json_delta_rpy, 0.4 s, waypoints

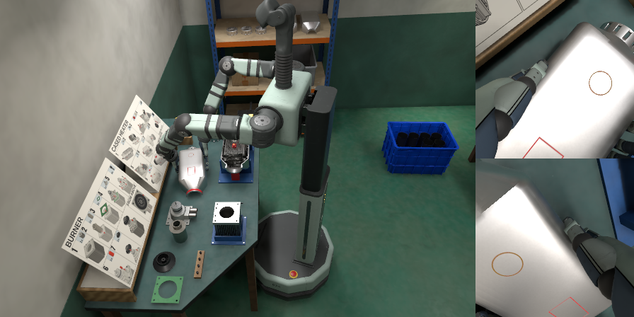R 502 71 864, 65 57 -51, -60 -4 -80, 25, tips 47 88 61, 22 120 81, 3 129 85, -15 122 81. L 510 103 865, -64 -56 -53, -60 -6 79, 26, tips 47 -87 63, 22 -121 80, 3 -130 85, -15 -123 80. Base. Camera -275 1161 2060, 32 -66 -68, -93 -37 -7

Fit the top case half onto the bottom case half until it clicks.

{"right": {"position": {"x": 5.2, "y": 3.8, "z": 2.4}, "rotation": {"roll": 1.0, "pitch": -0.9, "yaw": 0.1}, "grip": 0.32, "thumb": {"thumb_x": -7.9, "thumb_y": -1.7, "thumb_z": 7.1}, "index": {"index_x": -0.4, "index_y": -0.4, "index_z": 1.0}, "middle": {"middle_x": 0.1, "middle_y": -0.5, "middle_z": 0.0}, "ring": {"ring_x": -0.1, "ring_y": -0.6, "ring_z": 0.3}}, "left": {"position": {"x": -6.9, "y": -4.8, "z": -0.6}, "rotation": {"roll": -1.3, "pitch": 1.0, "yaw": -1.1}, "grip": 0.14, "thumb": {"thumb_x": -0.2, "thumb_y": 0.0, "thumb_z": 0.0}, "index": {"index_x": 2.2, "index_y": 7.0, "index_z": 7.0}, "middle": {"middle_x": 3.3, "middle_y": 3.8, "middle_z": 3.9}, "ring": {"ring_x": 2.0, "ring_y": 5.8, "ring_z": 6.1}}, "base": {"forward": 0.0, "left": 0.1, "turn_left": 0.0}}
